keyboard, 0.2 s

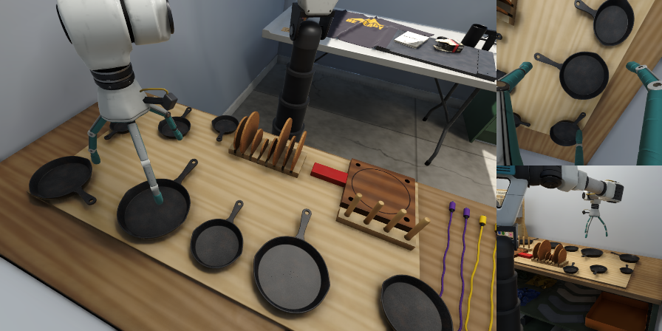R -202 424 381, 0 100 0, -53 1 -85, 175, tips 0 -107 193, 93 53 193, -93 53 193. Base. Camera 596, 4 73 68, 100 -6 0

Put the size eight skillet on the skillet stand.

> a2 f15 s5 e8
